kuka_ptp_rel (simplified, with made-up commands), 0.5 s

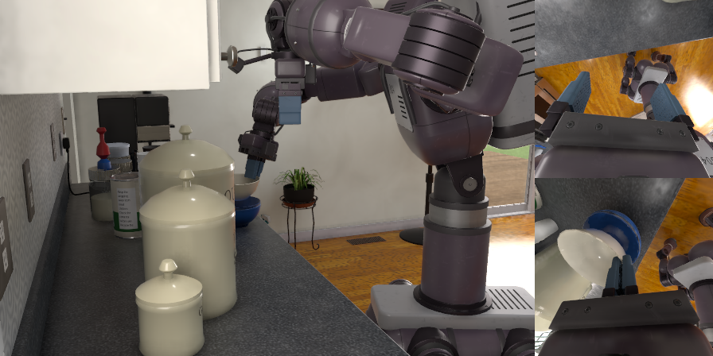R joints 80 58 -74 122 -116 67 -49, 558 -85 130, 24 25 -94, -67 -65 -35, 2. L joints 58 93 -22 134 107 -99 60, 453 314 330, 0 0 -100, 0 -100 0, 94. Torso joints 190. Camera 447 1320 429, 5 -98 -21, -100 -5 -1

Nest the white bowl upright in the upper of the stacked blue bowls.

R: PTP_REL {A1 -2.28, A2 -0.68, A3 -1.90, A4 -1.42, A5 -3.51, A6 -3.55, A7 0.14}
R: GRIP(0.0)
L: PTP_REL {A1 0.00, A2 0.07, A3 0.06, A4 0.02, A5 0.06, A6 0.01, A7 0.00}
